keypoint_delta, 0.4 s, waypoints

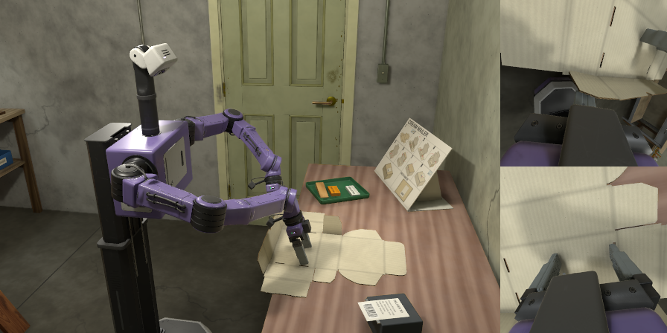R 163 898 1399, 31 95 -7, -22 0 -98, 94. L 81 883 1642, 10 86 -49, -21 -47 -86, 0. Base. Camera 1736, -1 38 93, 100 3 0

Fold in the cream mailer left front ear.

R502516499498501504497500495 L558485442475501500477505507
